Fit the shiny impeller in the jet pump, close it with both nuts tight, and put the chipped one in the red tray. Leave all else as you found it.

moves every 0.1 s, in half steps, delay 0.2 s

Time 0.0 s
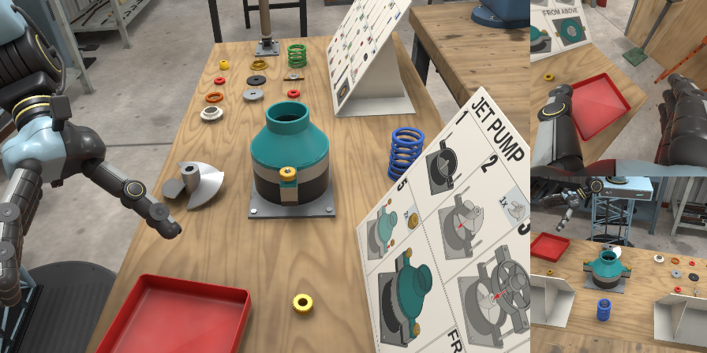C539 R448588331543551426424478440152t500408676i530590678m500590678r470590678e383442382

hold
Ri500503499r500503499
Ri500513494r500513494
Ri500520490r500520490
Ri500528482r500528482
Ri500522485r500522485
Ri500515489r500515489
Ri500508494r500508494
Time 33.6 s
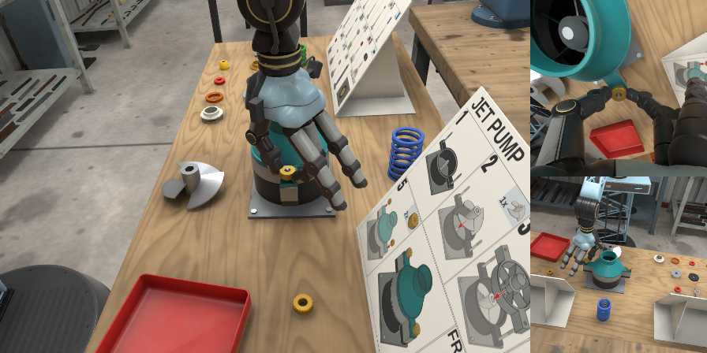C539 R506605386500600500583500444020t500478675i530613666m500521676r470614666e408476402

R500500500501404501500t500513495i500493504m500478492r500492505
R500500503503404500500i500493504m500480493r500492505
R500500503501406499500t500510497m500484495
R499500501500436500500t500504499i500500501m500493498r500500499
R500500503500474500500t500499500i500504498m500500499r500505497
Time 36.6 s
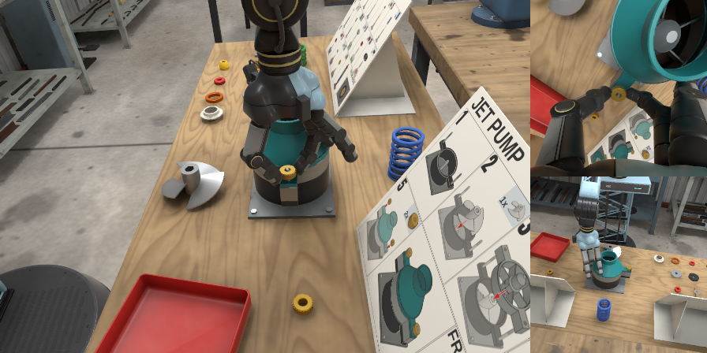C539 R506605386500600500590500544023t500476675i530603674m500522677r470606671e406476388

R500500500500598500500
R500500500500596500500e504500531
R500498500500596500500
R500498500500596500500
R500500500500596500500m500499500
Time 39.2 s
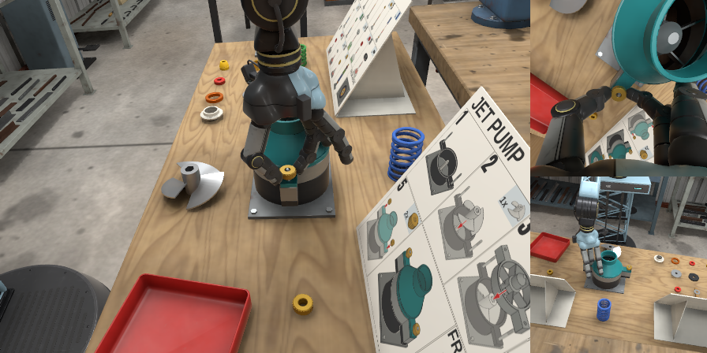C539 R506605386500600500587500549023t500476675i530603674m500522678r470599675e406476388

R500500500500596500500t500500499i500502499r500504498
R500500500500596500500
R500500500500596500500i500502499
R500500500499596501500
R500500500499596501500
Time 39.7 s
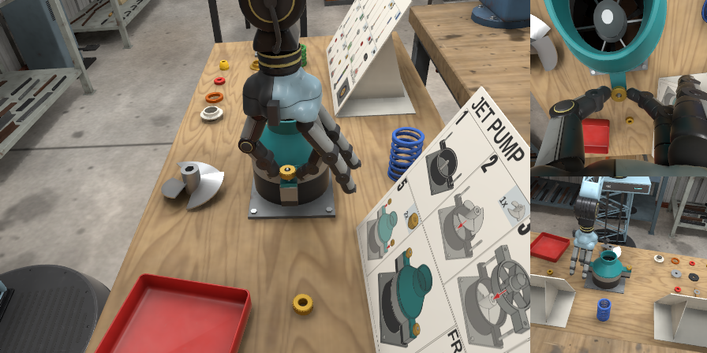C539 R506605386500600500595500469025t500475675i530605672m500523677r470602673e407476396

R500500500500594500500t500497501i500510493m500502501r500520486
R499500499499566499500t500506499i500518486m500488497r500519486
Rt500518494i500513490m500471488r500510493
R499498501500474500500t500529487i500503498m500457476r500496503
R499498501500430500500t500525489i500495504m500462480r500492506
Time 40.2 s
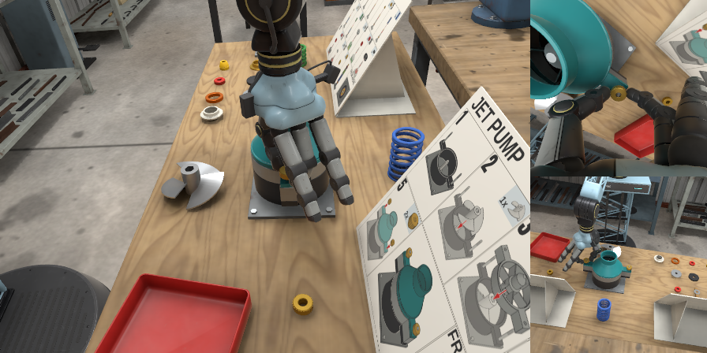C539 R506605386500600500548500412023t500475675i530616664m500522677r470619662e409476406

R500498500500408500500t500522491i500493505m500466483r500492506
R501498501500402500500t500519493i500494505m500469486r500492505
R500498500501402501500t500517494i500495503m500472488r500492505
R499498501501404501500t500516494i500496502m500474489r500492505
R499498501501404501500t500515495i500498501m500476490r500492505
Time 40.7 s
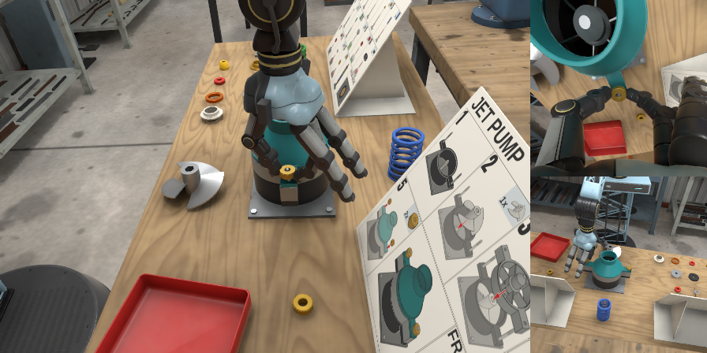C539 R506605386500600499593500464020t500477674i530611668m500521677r470609669e408476400

R499498501501404499500t500514495m500477491r500493504
R500500503501410499500t500510497i500504497m500483494r500497501
R500498503500442500500t500504499i500502499m500494498r500502499e496504469
R499500501501484501500t500500499i500501499m500500499r500505497
R500500500501536501500t500500499i500502499m500501500r500504498
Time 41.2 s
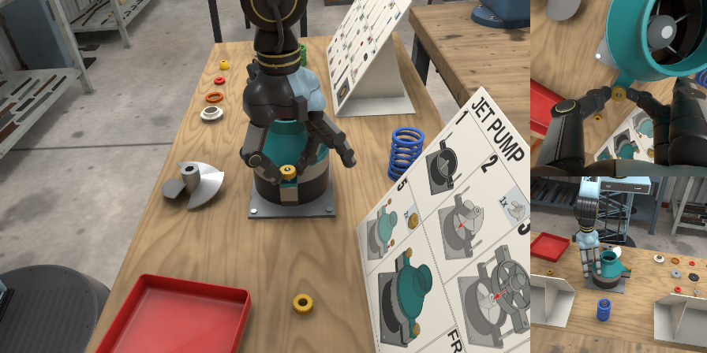C539 R506605386500600500589500546021t500477675i530603674m500521677r470599675e406476389

R499500501500576500500t500499500
R499500501500594500500
R500500500500598500500i500502499m500501500r500503498
R501500499499598501500
R500500500499596501500
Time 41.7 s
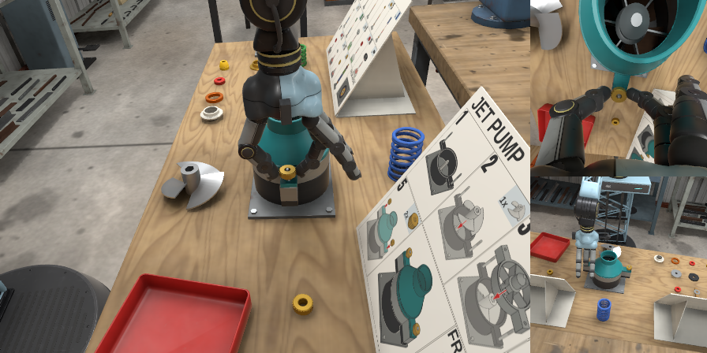C539 R505605386500600501600500497025t500475675i530605673m500523677r470604672e407476392

R500498500499596499500m500499500
R499500499499596499500
R499500499500584500500t500501501i500519485m500500501r500518486
R500500500500550500500t500500501m500499500
R500498500500506500500t500510497i500515489m500484495r500511492
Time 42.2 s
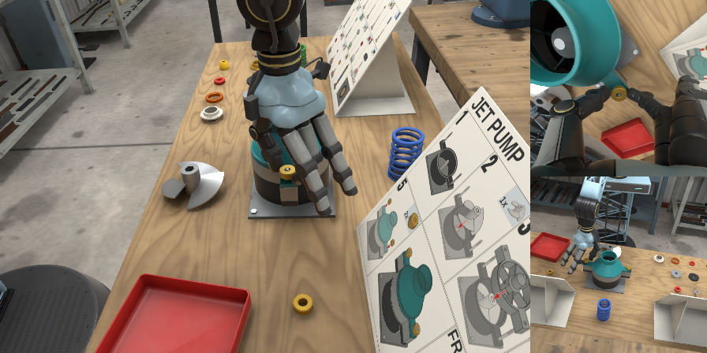C539 R506605386500600500560500420026t500475675i530605672m500524677r470607670e408476403

R500498500500456500500t500520492i500503497m500469487r500496503
R500500500500418500500t500521492i500496503m500468486
R500498500500404500500t500517494i500492506m500473489r500492506
R500498500500402500500t500513495i500492506m500479492r500492505
R500498500500404500500t500511497i500492505m500482494r500492505
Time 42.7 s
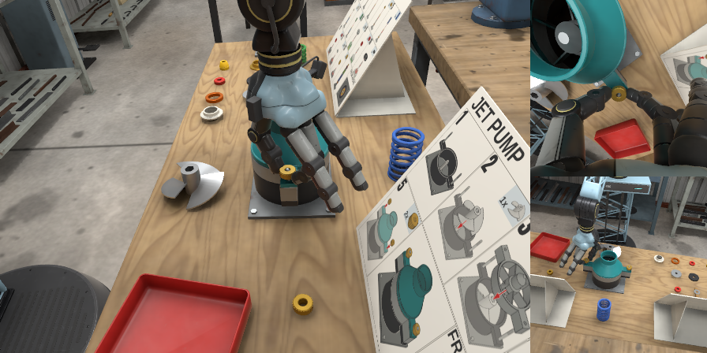C539 R506605386500600500579500438020t500477675i530617663m500521677r470616664e408476402

R499498501500404500500t500509497i500492505m500485495r500492505
R500500503501404501500t500508497i500492505m500486495r500492505
R501500501501404501500t500507498i500492505m500488496r500493504
R500500500503422500500t500504499i500497502m500494498r500498501
R499500501501456499500t500501500i500504498m500499500r500504498
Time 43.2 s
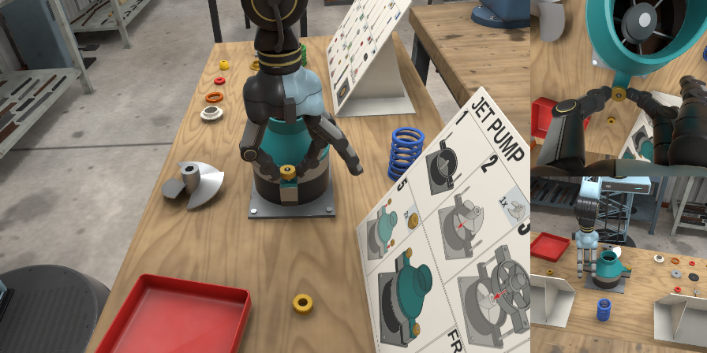C539 R506605386500600500597500524021t500477675i530605671m500521677r470605671e407476392

R499500501500504500500t500501500i500506496m500501500r500505497
R500500500500554500500t500500499m500501500
R501500501500586500500t500499500m500501500
R500500500500596500500m500501500
R500500500499598501500t500499500m500502500
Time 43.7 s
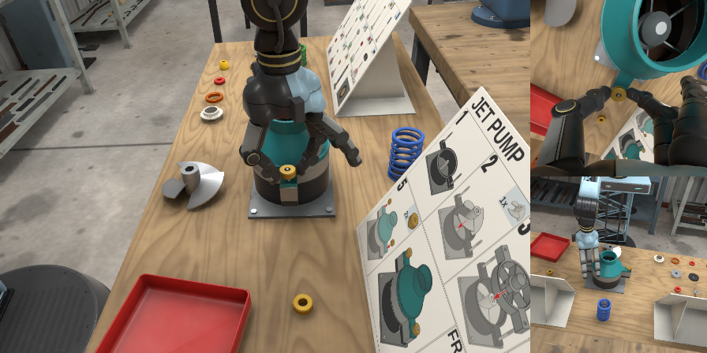C539 R506605386500600500597500526025t500475676i530607670m500523678r470607669e406476390

R500500500499598501500m500501500
R500500500500596500500
R499498499500596500500
R499498499500596500500t500499500i500507496r500507496
R501500501499570499500i500511492m500501500r500512492
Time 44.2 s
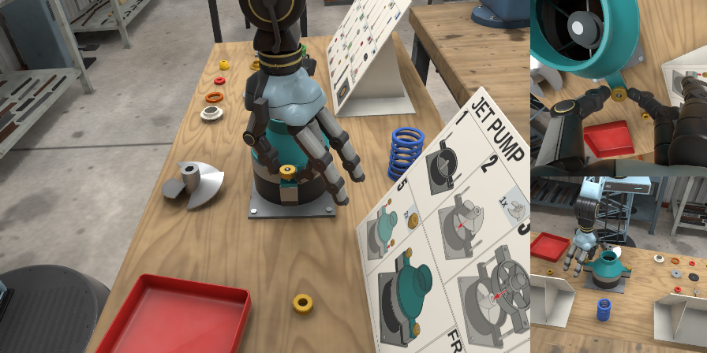C539 R506605386500600500580501440027t500474676i530608669m500525678r470607669e408476400

R500500500499532499500t500499500i500512491r500513491
R499500499t500499500i500506495r500510493
Rr500506495
Rt500501500i500507493r500504497
Rt500503500m500496500
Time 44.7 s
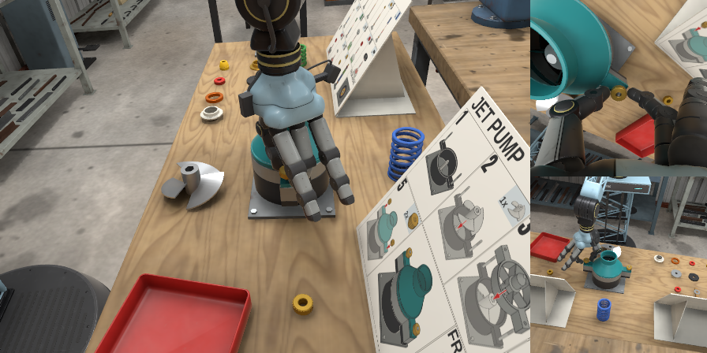C539 R505605386500600500548500412029t500473676i530618663m500525678r470622659e408476406

R500500500500502500500t500503499i500505496m500496499r500501500
R500500500500478500500t500506498i500502498m500491497r500497503
R500500500500438500500t500501500i500505495m500499500r500500499
R500498500500412500500t500504499i500503497m500493498r500499500
R500498500500404500500t500507498i500500499m500488496r500497503
R500500500500402500500t500510497i500496503m500484495r500492506
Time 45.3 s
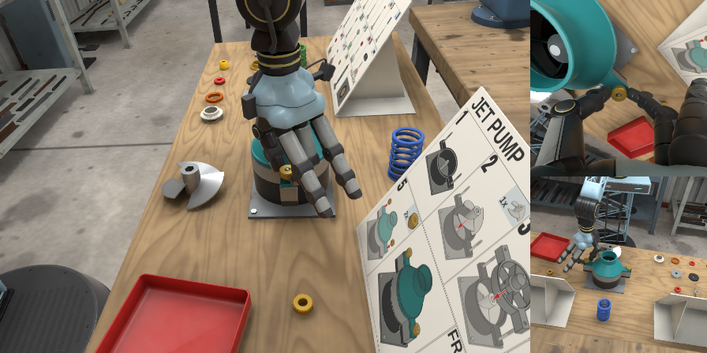C539 R506605386500600500565500424024t500476675i530619662m500523677r470622659e408476404

R500498500501404501500i500494505
R499498501501404501500i500495504m500485495r500492506
R500500503500404500500i500497502r500492505e494502453
R499498501500406500500t500507498m500489496
R500498500500434500500t500503499i500501500m500495499r500499500
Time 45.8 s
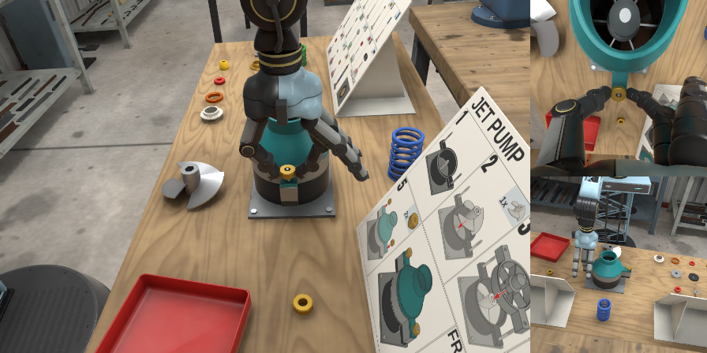C539 R506605386500600500600500504022t500476675i530612668m500521677r470615665e407476394

Rt500499500i500503498m500500501r500505497
R499500501500526500500i500504497m500501500
R499500501501570501500t500499500
R500500500500592500500m500501499r500501499
R501500499500598500500t500499500
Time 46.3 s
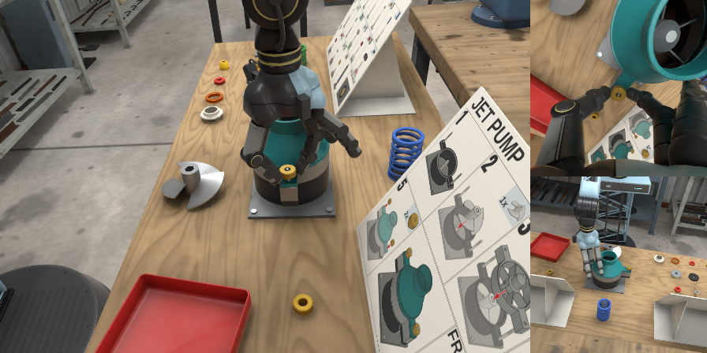C539 R506605386500600499590500543024t500475676i530611668m500523678r470614665e406476388

R500500500500598500500t500499500m500501500
R500500500500596500500
R500498500500596500500
R499498499500596500500
R500500500499590501500t500501500i500517487m500499500r500510493
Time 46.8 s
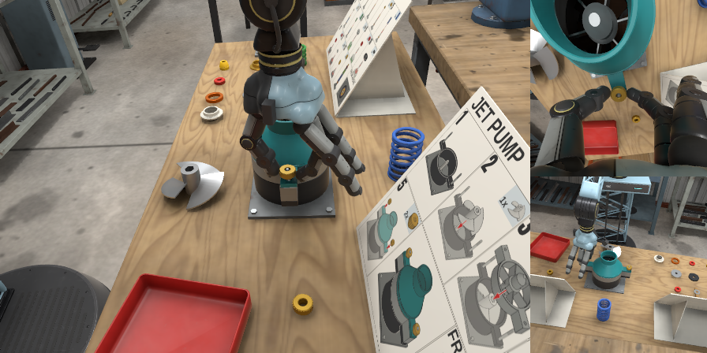C539 R506605386500600500590500457027t500474676i530608670m500524678r470615664e408476398

R500500500497558500500
R500500500499516499500t500505499i500513490m500493498r500504497
R499500499500464500500t500508498i500501499m500487496r500496503
R500500500500424500500t500510497i500494505m500484495r500492507
R500500500500406500500i500492506r500493506
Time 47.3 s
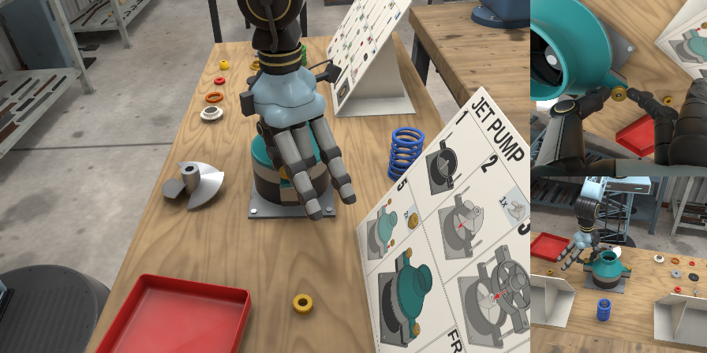C539 R506605386500600500549500413025t500475676i530621660m500523678r470623659e408476406

R499498501500402500500t500510497i500492506m500485495r500494504
R499500501500402500500i500492506r500495504
R499500501501404501500t500509497i500492505m500486495r500497502
R500500500501404501500i500493505m500487496
R500500500500404500500t500507498i500497502
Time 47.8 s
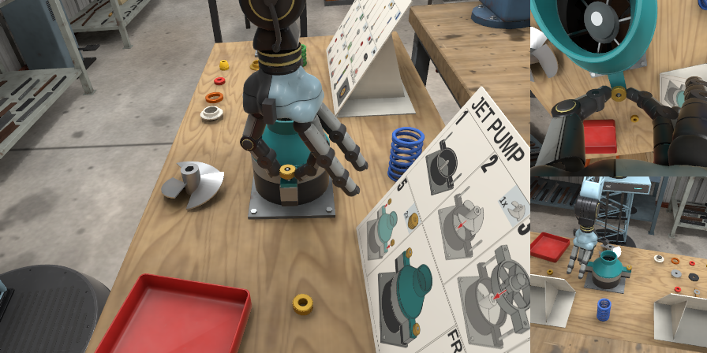C539 R506605386500600499597500476022t500477675i530612667m500522677r470608670e407475397

R500500500501416499500t500505499i500499501m500492498
R500500500501450501500t500501500i500501499m500498500
R500500500501492501500t500500499i500503498m500501500
R500500500500544500500
R500500500500582500500t500500499i500505497m500501499
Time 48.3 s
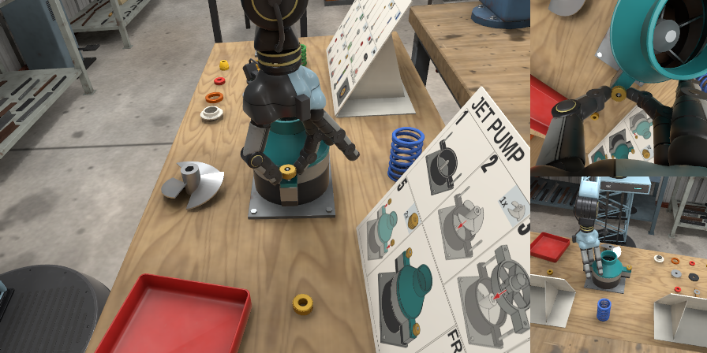C539 R506605386500600500587500549023t500476676i530606672m500522678r470609670e406476388

R500500503500596500500t500499500i500503498m500501500
R500500500500598500500t500498500i500501499m500501500
R500500500499596501500i500499500m500501500
R500500500499596501500t500499500
R500500500499596499500i500503498r500503498
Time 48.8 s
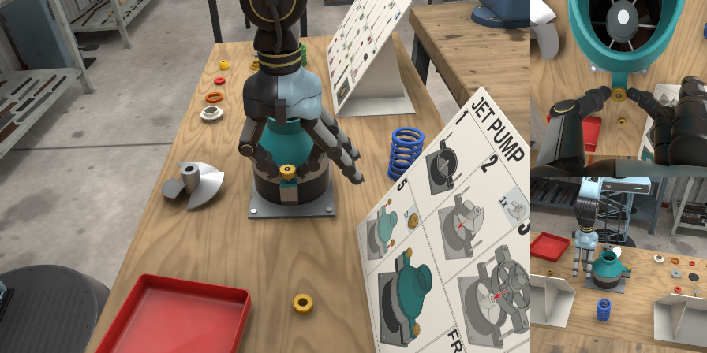C539 R506605386500600500599500484026t500475675i530609670m500524678r470609670e407476396

R499498499499596499500t500499500i500509494r500508494
R500498500500578500500t500502501i500516487m500498501r500516487
R501500501500542500500t500501500i500513490m500499500r500513489
R500500500500496500500t500504499i500505495m500493498r500505495
R499500499500446500500t500507498i500494505m500488496r500494504
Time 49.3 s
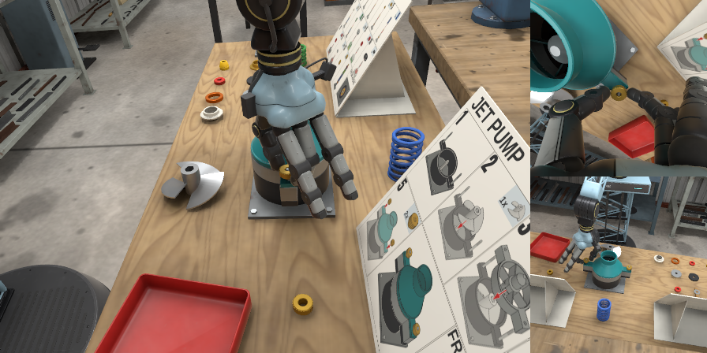C539 R506605386500600500553500415028t500473675i530616664m500524678r470616665e409476406

R500500500500414500500t500509497m500485495r500492506
R500498500500404500500i500492506r500492506
R499498501500402500500t500509497i500492506m500486495r500492505
R499498501500404500500i500492505r500492505
R499498501500404500500i500492505r500492505
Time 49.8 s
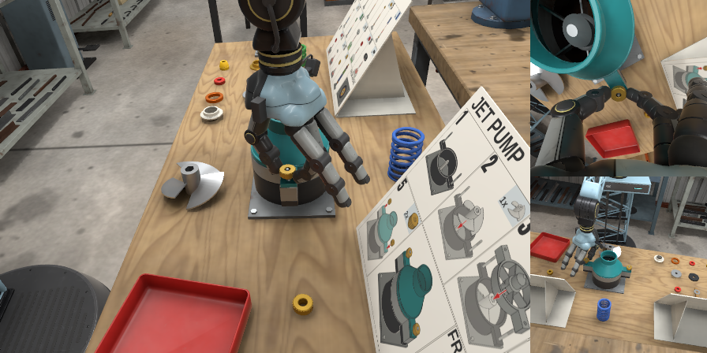C539 R506605386500600500586500449022t500476675i530615665m500521677r470615664e408476400

R499500501500404500500i500492505r500493504e493502452
R500500500501404501500i500492505r500493504
R500498500503430500500i500492504r500494504
R501496501501468499500
Rr500495503
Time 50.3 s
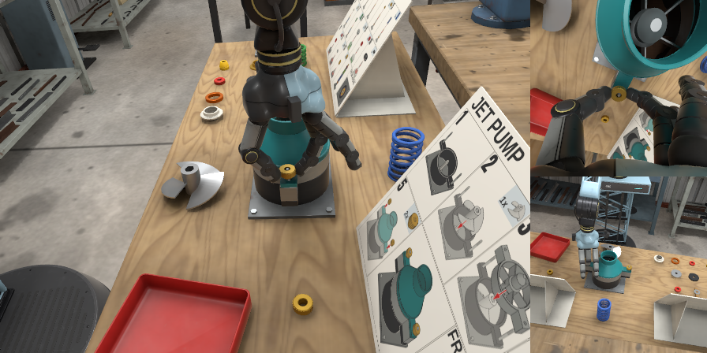C539 R506605386500600499593500536021t500477675i530604672m500521677r470604671e406476389

R499494501i500496502r500493503
R499494501
R500490500
hold
R500496500
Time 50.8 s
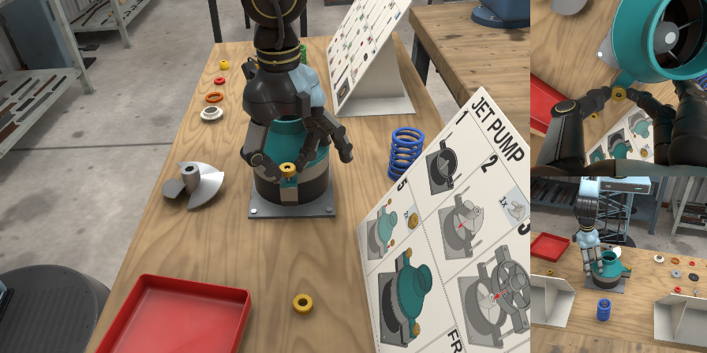C539 R506604386500600500587500549021t500476675i530596676m500521677r470596675e406476387

hold
hold
R500468494
R495440485500502500500
R476438458500508500500
R456460433500514503500
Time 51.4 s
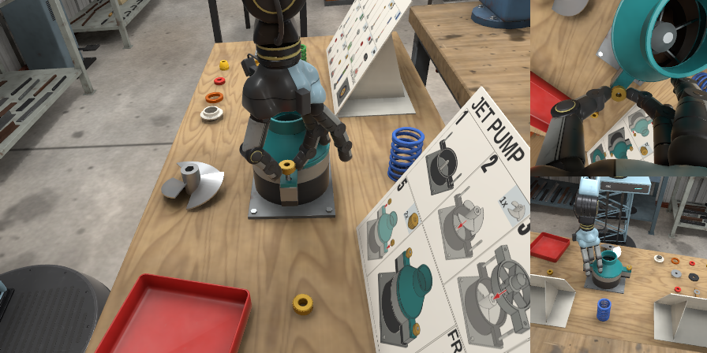C539 R506601385500600500587500549021t500476675i530595677m500521677r470595676e405474387

R434482427501516501500
R419500437500516500500
R409518450499518501500
R408532460500518503500
R407542473501516501500
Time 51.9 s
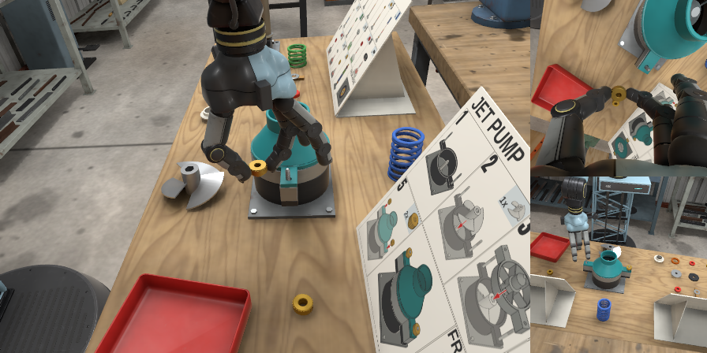C539 R492592371501600500592499539021t500476675i530595677m500521677r470595676e393464382

R409548480500516500500
R413558490499516501500
R418566500499516501500
R425574509500516500500
R434576518500516500500
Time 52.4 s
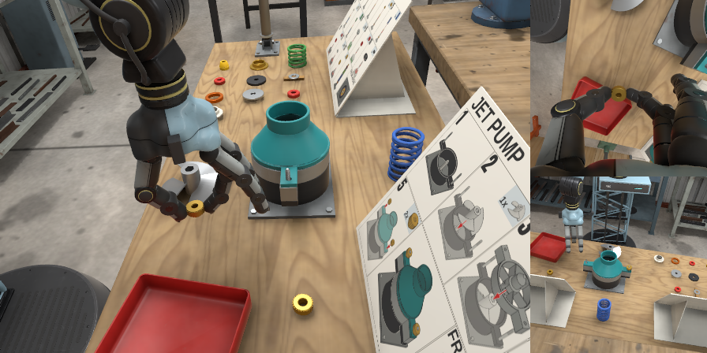C539 R468604363500600500597500523021t500476675i530595677m500521677r470595676e384457380

R451576523500514503500
R467572524500510503500
R483556512500506500500
R493538504
R499522501
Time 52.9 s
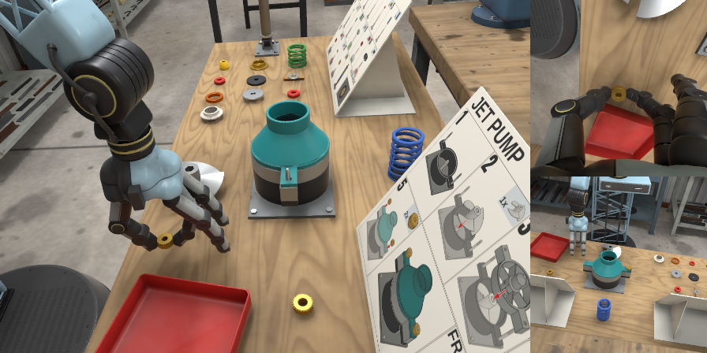C539 R453624368499600500599501510021t500476675i530595677m500521677r470595676e389460381

R501514501
R500508500
hold
hold
R500500500t500504499m500493498
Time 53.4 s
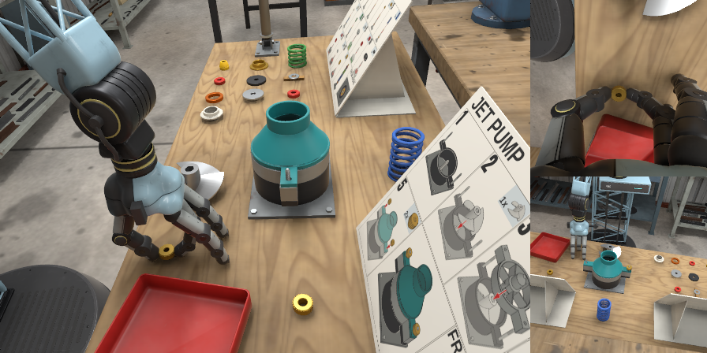C539 R452630368500600500600500510021t500477675i530595677m500521677r470595676e392463381

R500498500t500499500m500499500
Rm500501500
R500498500
Rt500499500m500501500
Ri500502499m500501500r500502499
Rt500496500m500504500
hold
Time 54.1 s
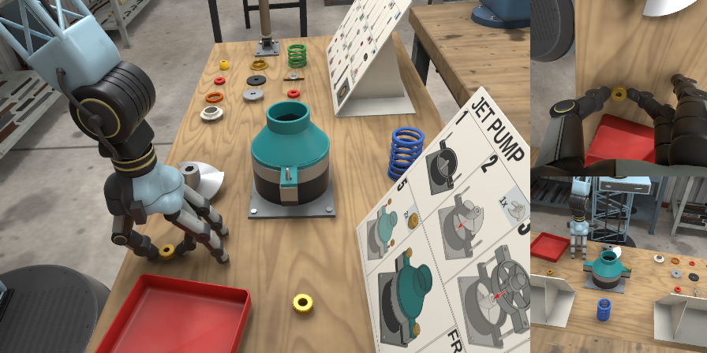C539 R452630368500600500600500510026t500475675i530595677m500524678r470595676e392463381

hold
Rt500498500i500513493m500502500r500512494
Rt500498500i500518489r500519489
Ri500522486m500501500
Ri500516489m500501500r500517489
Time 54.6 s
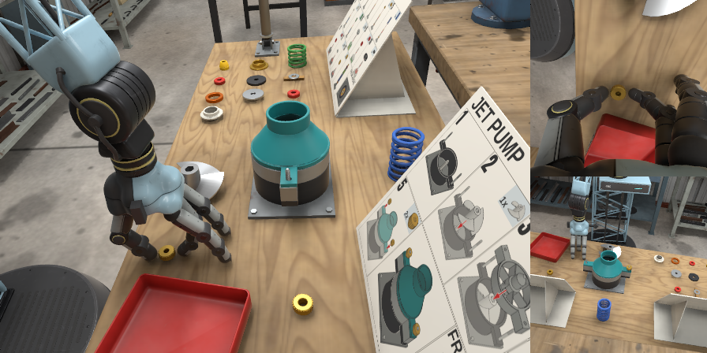C539 R452630368500600500600500510033t500471675i530602673m500528678r470602672e392463381

Ri500511491r500512491
Ri500506495
Rt500498500m500501500r500503497
R501478501t500497500i500505496m500503500r500503497
R501444501500502500500i500502498r500503497
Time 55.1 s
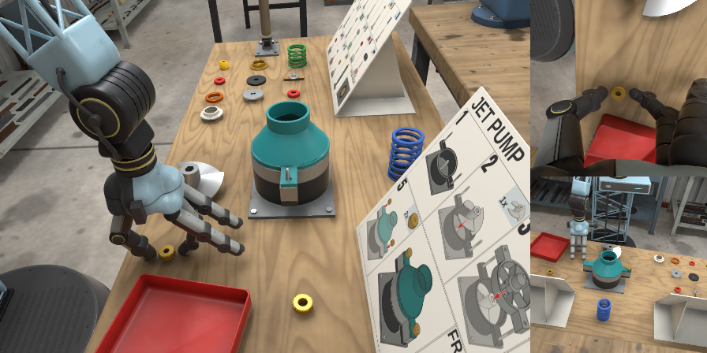C539 R452630368500600500600500510036t500470675i530621660m500529678r470620661e392463381

R507416510500508500500r500503497
R518406522500514500500i500502498r500503497
R532406536500518500500r500506494
R540410545500520500500
R544418552500520503500
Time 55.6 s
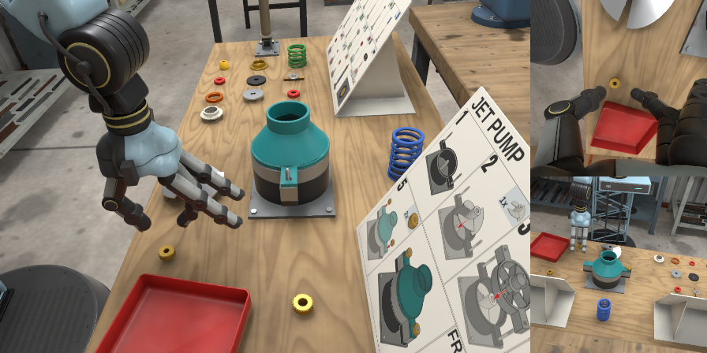C539 R455612371501600500600499502041t500467675i530622659m500531678r470618663e384455385

R548426559500520503500
R556434566500520500500
R559440572500520500500
R562448575500520500500
R563456576500520500500
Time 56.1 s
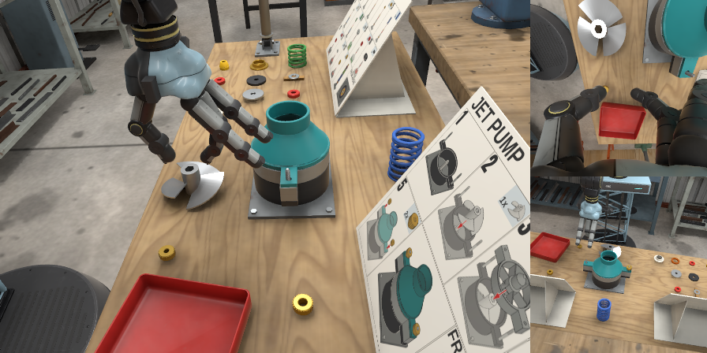C539 R468591387500600500599500483041t500467675i530623659m500531678r470619662e379449397

R566464579500520500500
R567472580500520500500
R569480581500520500500
R568488583500520500500
R569498584501520499500
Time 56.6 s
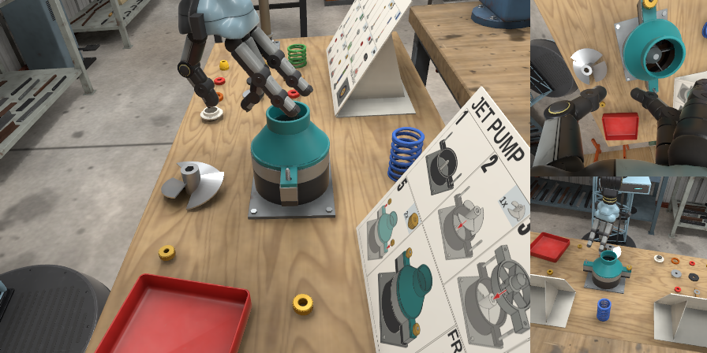C539 R485581408500600500593500464041t500467675i530623659m500531678r470619662e384453408

R569510584501520499500
R566524581501520499500
R563540576500520500500
R550556561499518499500
R534568540500514497500
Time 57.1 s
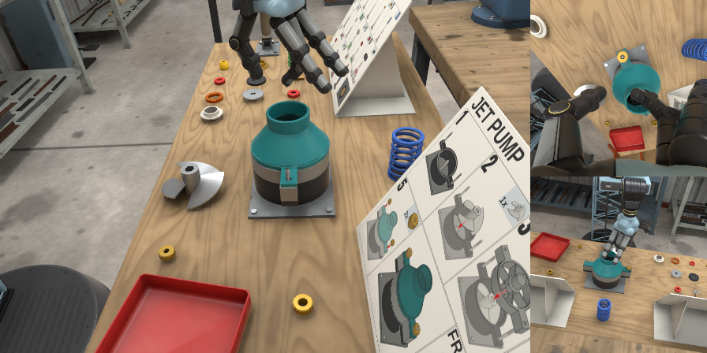C539 R503583431499600500585501447041t500467675i530623659m500531678r470619662e397464419

R516554521500510497500
R506528505
hold
R499500499501500499500
hold
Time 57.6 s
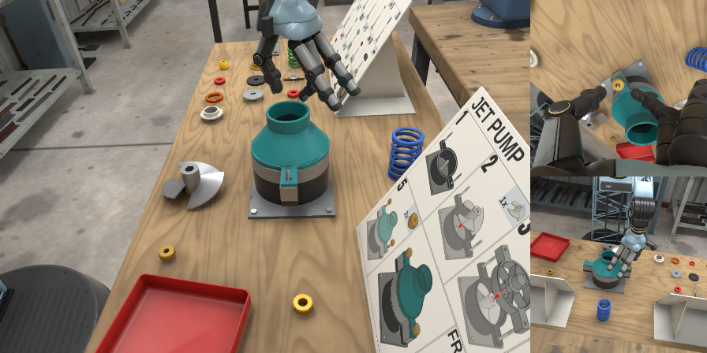C539 R509595439499600499579500439041t500467675i530623659m500531678r470619662e407476426

hold
R500502500t500499500i500502498
R497522500
R497544500t500504499i500501499m500492498r500505496
R497548500t500500501i500502498m500499500r500506495
